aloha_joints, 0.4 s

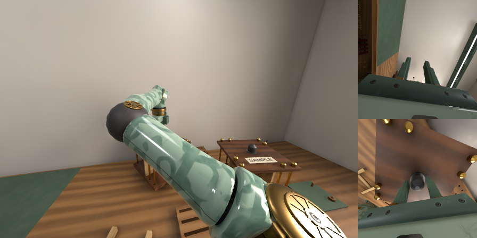R joints 128 -4 94 74 -72 -115 135, 547 -504 974, 0 1 -100, 25 -97 0, 43. L joints 121 103 -107 97 -13 52 -19, 531 475 1007, 77 -63 0, 0 1 100, 34. Torso joints 169. Base. Head -60 18. Camera 194 -81 1244, 48 -83 -30, -87 -50 0
[2.108, 1.794, -1.872, 1.693, -0.234, 0.910, -0.326, 0.31, 2.236, -0.076, 1.645, 1.287, -1.265, -2.002, 2.348, 0.39, 0.169, 0.000, 0.000, 0.000, -1.047, 0.309]

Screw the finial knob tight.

[2.107, 1.794, -1.872, 1.693, -0.234, 0.910, -0.326, 0.31, 2.195, -0.077, 1.581, 1.290, -1.166, -2.069, 1.484, 0.39, 0.169, 0.000, 0.000, 0.000, -1.045, 0.309]
